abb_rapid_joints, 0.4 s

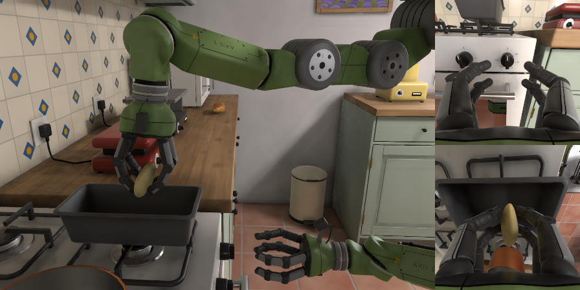R joints -26 60 20 26 137 123 -17, 671 85 1034, 12 5 -99, -99 0 -12, 12, tips 19 -13 147, 18 15 146, -18 17 147, -18 -16 147. L joints -59 -14 0 82 57 72 4, 450 0 832, 100 0 0, 0 -100 0, 55, tips 18 36 147, 18 -36 147, -18 -36 147, -18 36 147. Torso joints 725. Camera 498 628 1278, 7 -95 -30, -100 -7 -1
T_ROB_R: MoveAbsJ [-25.7,60.0,20.1,26.2,137.1,122.7,-16.8], vmax, fine, tool0;
T_ROB_R: g_MoveTo 12.2;
T_ROB_R: Set_thumb [18.8,-12.8,146.5];
T_ROB_R: Set_index [18.4,15.3,146.5];
T_ROB_R: Set_middle [-18.4,16.6,146.8];
T_ROB_R: Set_ring [-18.4,-16.1,147.0];
T_ROB_L: MoveAbsJ [-59.3,-13.5,0.5,82.0,57.5,72.4,4.1], vmax, fine, tool0;
T_ROB_L: g_MoveTo 55.4;
T_ROB_L: Set_thumb [18.3,35.5,146.6];
T_ROB_L: Set_index [18.4,-35.8,146.6];
T_ROB_L: Set_middle [-18.4,-35.7,146.6];
T_ROB_L: Set_ring [-18.4,35.6,146.6];
Set_torso [724.5];

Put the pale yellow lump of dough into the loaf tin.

T_ROB_R: MoveAbsJ [-25.7,57.4,15.8,28.7,141.0,116.0,-12.9], vmax, fine, tool0;
T_ROB_R: g_MoveTo 11.4;
T_ROB_R: Set_thumb [18.8,-12.6,146.4];
T_ROB_R: Set_index [18.4,14.2,146.8];
T_ROB_R: Set_middle [-18.4,15.2,145.9];
T_ROB_R: Set_ring [-18.4,-14.9,146.7];
T_ROB_L: g_MoveTo 55.8;
T_ROB_L: Set_thumb [18.3,35.6,146.6];
T_ROB_L: Set_index [18.4,-35.7,146.7];
T_ROB_L: Set_middle [-18.4,-36.0,146.6];
T_ROB_L: Set_ring [-18.4,36.0,146.7];
